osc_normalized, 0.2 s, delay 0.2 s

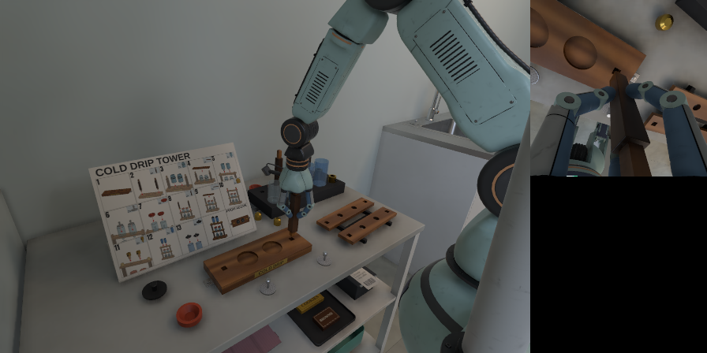R 433 65 123, 5 -5 -100, -1 -100 5, 17, tips 0 -12 145, 17 9 146, -16 9 146. Base. Camera -101 548 568, 74 -52 -42, -57 -82 3

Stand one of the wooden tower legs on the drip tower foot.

[0.001, -0.001, -0.059, 0.000, 0.000, 0.000, 0.97, 0.000, 0.000, 0.000, -0.009, 0.007, -0.006, 0.011, 0.005, -0.007, 0.000, 0.000, 0.000]
